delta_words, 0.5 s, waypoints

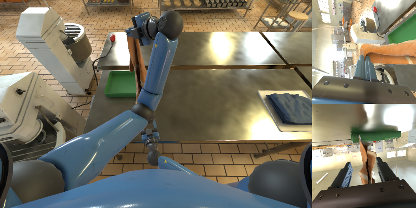R -50 717 327, -19 20 96, -97 9 -21, 65. L -106 277 533, -67 40 62, 27 91 -30, 4. Base. Head 0 57. Camera 854, 0 84 54, 100 0 0

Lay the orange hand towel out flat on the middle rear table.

R left 11 away 6 tipaway 1 cw 1 tipleft 5 L left 6 away 4 ccw 7 close 4 B500500500 E500500
